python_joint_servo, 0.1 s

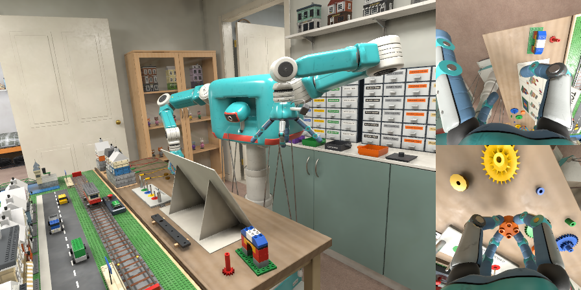R joints 35 83 -76 133 56 -61 -18, 244 -357 824, -1 2 -100, 9 100 2, 26, tips 0 -19 122, 20 0 122, 0 20 122, -19 0 122. L joints 66 101 -59 128 -76 85 71, 331 399 1084, 1 1 -100, 89 46 1, 54, tips 0 33 114, 96 0 108, 0 -34 114, -96 0 109. Torso joints 503. Base. Camera 990 855 1269, -64 -74 -22, -74 67 -8
right.servo_j([0.610, 1.447, -1.335, 2.320, 0.970, -1.070, -0.316])
right.gripper.move(0.026)
right.move_thumb(0.000, -0.019, 0.122)
right.move_index(0.020, 0.000, 0.122)
right.move_middle(0.000, 0.020, 0.122)
right.move_ring(-0.019, 0.000, 0.122)
left.servo_j([1.158, 1.763, -1.024, 2.230, -1.326, 1.488, 1.243])
left.gripper.move(0.054)
left.move_thumb(0.000, 0.033, 0.114)
left.move_index(0.096, 0.000, 0.108)
left.move_middle(0.000, -0.034, 0.114)
left.move_ring(-0.096, 0.000, 0.109)
torso.move(0.503)
base.move(0.000, 0.000, 0.000)

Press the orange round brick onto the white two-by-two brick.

right.servo_j([0.659, 1.477, -1.303, 2.335, 1.057, -1.097, -0.322])
right.gripper.move(0.011)
right.move_thumb(0.000, -0.004, 0.114)
right.move_index(-0.003, 0.000, 0.110)
right.move_middle(0.000, -0.003, 0.110)
right.move_ring(0.001, 0.000, 0.111)
